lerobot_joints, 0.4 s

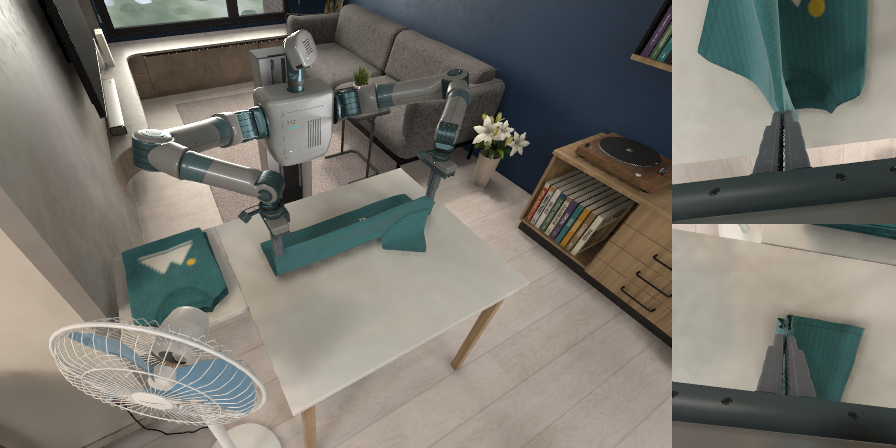R joints 119 50 -117 107 -74 80 -39, 577 -304 128, 1 0 -100, -100 -1 -1, 5. L joints 119 53 -116 109 104 -82 -39, 566 327 129, 2 0 -100, -100 0 -2, 3. Torso joints 526. Base. Camera 1298 -513 968, -62 36 -70, 47 88 3
{"right_j1.pos": 119.2, "right_j2.pos": 49.6, "right_j3.pos": -117.3, "right_j4.pos": 107.1, "right_j5.pos": -74.0, "right_j6.pos": 80.2, "right_j7.pos": -38.5, "right_grip.pos": 4, "left_j1.pos": 118.8, "left_j2.pos": 53.5, "left_j3.pos": -115.8, "left_j4.pos": 108.9, "left_j5.pos": 104.4, "left_j6.pos": -82.2, "left_j7.pos": -39.4, "left_grip.pos": 3, "t1.pos": 526.1, "forward.pos": 0.0, "left.pos": 0.0, "turn_left.pos": 0.0}

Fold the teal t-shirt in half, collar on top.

{"right_j1.pos": 126.2, "right_j2.pos": 53.3, "right_j3.pos": -116.2, "right_j4.pos": 114.8, "right_j5.pos": -69.7, "right_j6.pos": 84.8, "right_j7.pos": -34.6, "right_grip.pos": 2, "left_j1.pos": 126.0, "left_j2.pos": 57.2, "left_j3.pos": -114.7, "left_j4.pos": 116.3, "left_j5.pos": 109.0, "left_j6.pos": -87.2, "left_j7.pos": -35.6, "left_grip.pos": 0, "t1.pos": 526.0, "forward.pos": -0.1, "left.pos": 0.1, "turn_left.pos": 0.0}
